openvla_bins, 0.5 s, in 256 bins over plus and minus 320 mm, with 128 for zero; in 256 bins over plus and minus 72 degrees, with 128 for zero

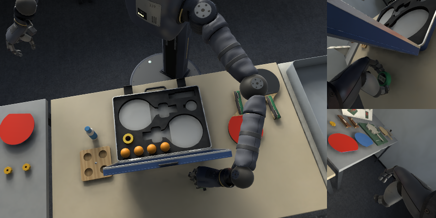R -596 -257 1167, 3 39 92, -90 42 -15, 46, tips 15 16 124, 24 77 126, 7 77 125, -10 40 66, -21 39 59. L 154 282 1059, -5 55 83, 93 33 -16, 44, tips 15 -17 124, 24 -75 125, 6 -76 125, -10 -40 62, -21 -40 56. Base. Camera 1138, -2 -39 -92

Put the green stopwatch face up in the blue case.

128 128 128 128 128 128 122 128 128 128 128 128 128 128 128 128 128 128 128 128 128 128 177 117 129 138 133 119 77 128 128 128 128 128 128 128 128 128 128 128 127 128 128 127 128 128 128
